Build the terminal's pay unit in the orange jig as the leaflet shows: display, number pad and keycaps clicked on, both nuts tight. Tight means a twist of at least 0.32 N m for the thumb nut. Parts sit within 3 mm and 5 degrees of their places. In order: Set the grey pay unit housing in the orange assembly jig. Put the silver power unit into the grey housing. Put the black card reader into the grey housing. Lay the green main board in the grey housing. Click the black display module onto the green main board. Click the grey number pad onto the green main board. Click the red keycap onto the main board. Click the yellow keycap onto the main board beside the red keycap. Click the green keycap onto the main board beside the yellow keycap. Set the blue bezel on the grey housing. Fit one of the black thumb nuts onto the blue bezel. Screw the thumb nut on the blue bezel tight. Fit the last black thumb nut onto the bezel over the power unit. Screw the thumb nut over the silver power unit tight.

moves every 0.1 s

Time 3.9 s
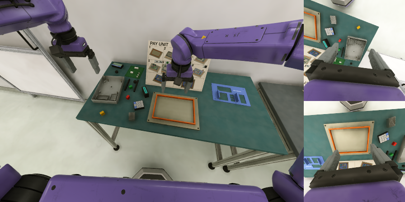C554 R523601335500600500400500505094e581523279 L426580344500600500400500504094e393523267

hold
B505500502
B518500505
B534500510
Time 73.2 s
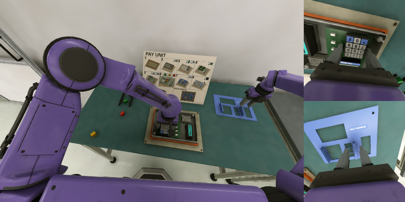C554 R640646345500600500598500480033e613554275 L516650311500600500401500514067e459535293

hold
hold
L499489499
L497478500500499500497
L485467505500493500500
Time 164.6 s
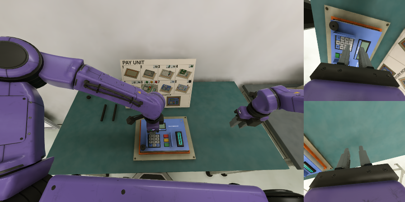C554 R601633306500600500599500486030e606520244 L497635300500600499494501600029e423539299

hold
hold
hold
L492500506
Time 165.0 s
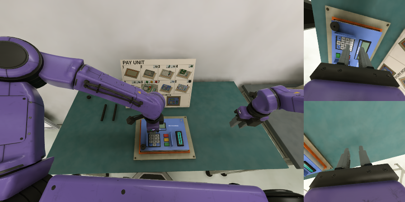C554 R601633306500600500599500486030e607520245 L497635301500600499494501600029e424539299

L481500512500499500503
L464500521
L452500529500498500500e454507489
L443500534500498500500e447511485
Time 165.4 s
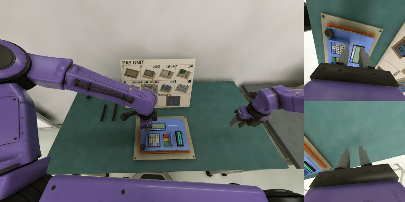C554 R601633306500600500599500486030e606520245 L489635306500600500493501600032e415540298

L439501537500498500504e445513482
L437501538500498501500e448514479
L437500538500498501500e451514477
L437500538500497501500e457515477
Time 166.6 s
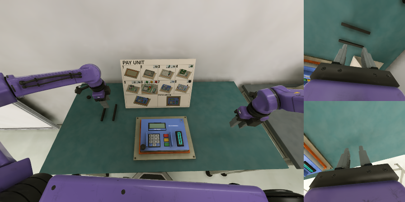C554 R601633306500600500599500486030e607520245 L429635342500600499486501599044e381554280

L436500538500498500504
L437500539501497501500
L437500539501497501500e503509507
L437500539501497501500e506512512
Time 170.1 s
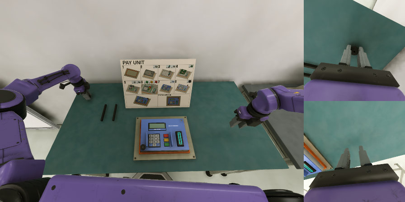C554 R601633306500600500599500486030e607520245 L387655369500600500480500598023e388569290

L502445499500499500500
L512440496500495500500
L525445491500490500500
L541462486499484500500
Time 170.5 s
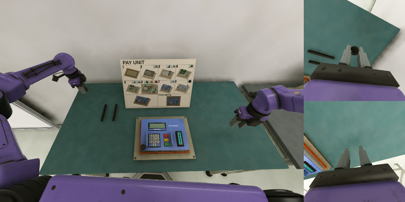C554 R601633306500600500599500486030e607520245 L390638368500600501476499597023e385561287

L553479482499479500500e498479492
L560491480499476500500e501484496
L564497479499475499500
L564499478499475499500
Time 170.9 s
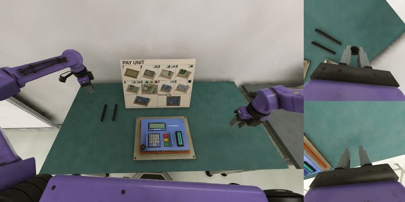C554 R601633306500600500599500486030e607520245 L407632362500600500454499589023e385555284

L565500478499475499500
L565499478499474500500e516482507
L565499478500474500500
L564499478500474500500
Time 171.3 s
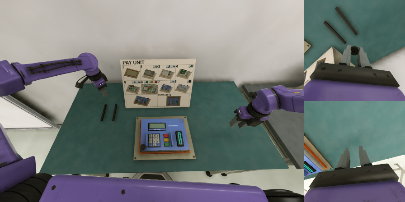C554 R601633306500600500599500486030e607520245 L428632356500600500431500572023e389549286

L564499478500475499500
L564500478499475499500e530481513
L564499479499475499500e533482514
L564500479500475499500e536483514
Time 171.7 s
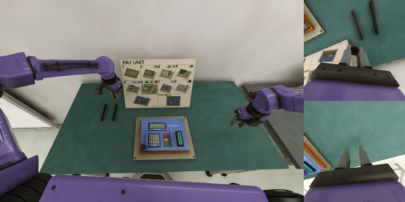C554 R601632306500600500599500486030e607520245 L448632349500600500413500550023e399543291

L564499479500475500500e540482512
L563499478500475500500e543482511
L564499478500474499500e546483509
L563499478500474499500e549484508
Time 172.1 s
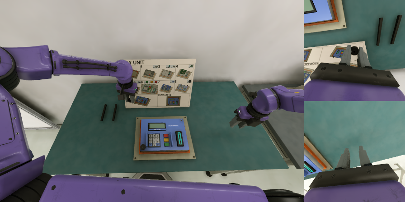C554 R601633306500600500599500486030e606520245 L469632342500600500403500524023e412537294

L564499479500475499500e551486506
L564499479500475499500e553489504
L564499479500475499500e554491501
L563499478500475500500e555493498
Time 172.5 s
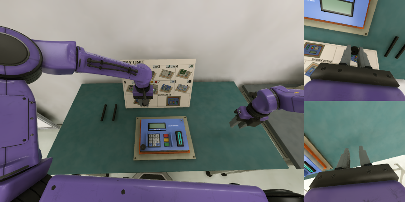C554 R601633306500600500599500486030e606520245 L489632335500600500400500496023e429533296

L563499478500475500500e555495496
L564499478500475500500
L564499479500475499500
L564499479500475499500
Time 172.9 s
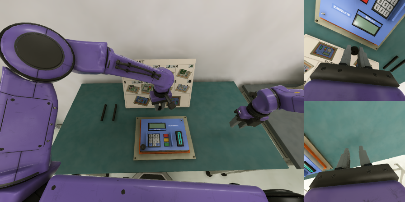C554 R601633306500600500599500486030e606520245 L509631329499600500405499468023e448531294

L564499479500475499500e552506487
L562500479500475499500e547512490
L559502480500476499500e538520496
L547507484500481499500e527524502
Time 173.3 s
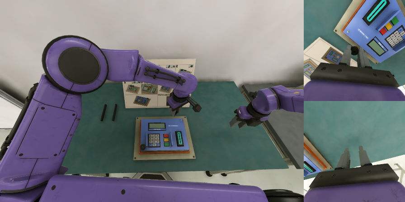C554 R601633306500600500599500486030e606520245 L529631322500600500418500443023e463535291

L532513489500487499500e517524506
L517514494e508520508
L507511498e502513507
L502507500e500508505
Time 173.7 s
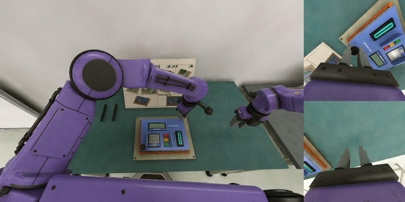C554 R601633306500600500599500486030e606520245 L538635319500600499424500434023e468541293

L500503500e499504503
L500501500e500502501
Le500501501
hold
hold
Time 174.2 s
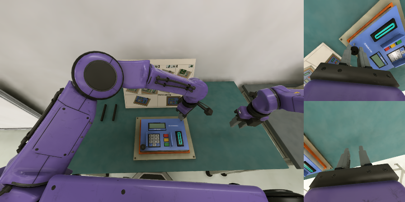C554 R601633306500600500599500486030e606520245 L538636319501600500424500434023e467542294

hold
L500504500
L501508499500499501500e501509504
L501511499e500511505
L501512499e500513506
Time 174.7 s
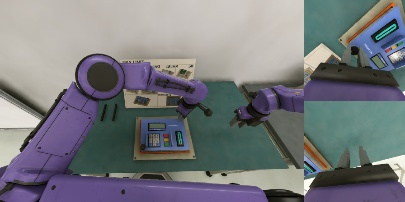C554 R601633306500600500599500486030e606520245 L538638319500600499425499434023e468544295

L500512500e499512506
L500513500e498512506
L500512500e498513507
L500512500e498512506
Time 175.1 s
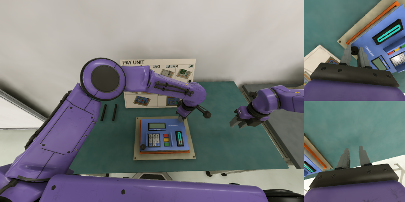C554 R601633306500600500599500486030e606520245 L538642319500600500425499434023e467548297

L500510500e499509504
L500509500e500507503
L500506500
hold
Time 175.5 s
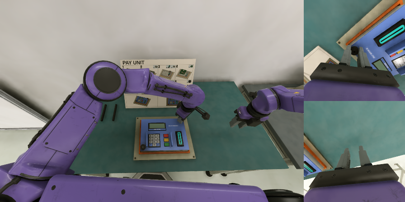C554 R601633306500600500599500486030e607520245 L538645319500600500425500434023e467551298

hold
hold
L500502500500524500500
L500503500500548500500e491514508
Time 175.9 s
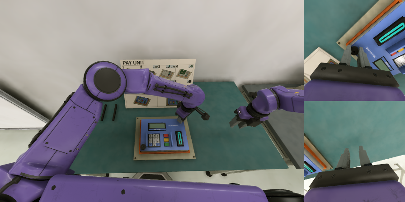C554 R601633306500600500599500486030e607520245 L538645319500600500418500442023e467551298

L500503500500568500500
L500503500500576500500e486523512
L500503500500578500500
L500503500500578500500e487525511
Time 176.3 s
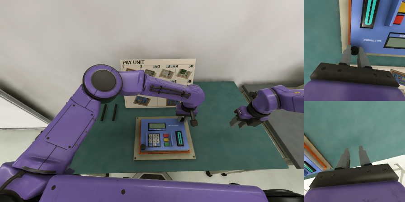C554 R601632306500600500599500486030e607520245 L538645319500600500402500519023e463557301

L500503500500578500500
L500503500500579500500e489525508
L499503500500579500500
L499503500500579500500e490525506
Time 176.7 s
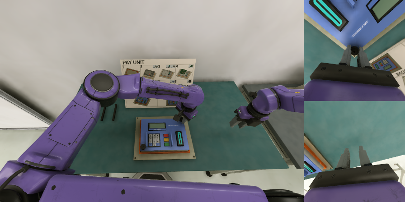C554 R601632306500600500599500486030e607520245 L539645319500600500451500587023e460564304

L499503500500579500500
Re501500500 L499503500500579500500e493526504
L499503500500579500500
L499503500500578500500e494524502
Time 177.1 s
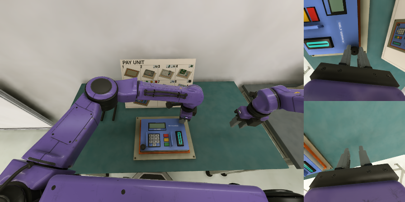C554 R601632306500600500599500486030e607520245 L539645319500600500534500594023e458571305

L499503500500578500500e495523501
L499503500500578500500e498524501
Re499501500 L499503500500579501500
L499503500500579500500e497523499
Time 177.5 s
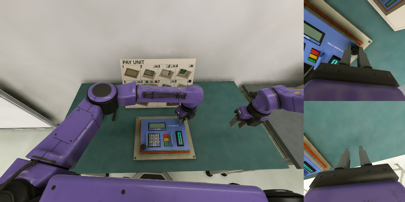C554 R601632306500600500599500486030e607520245 L539644319500600500593500536023e456577306

L499503500500579500500
L499503500500579500500e499521498
L499503500500579500500
L499503500500579500500e500521497
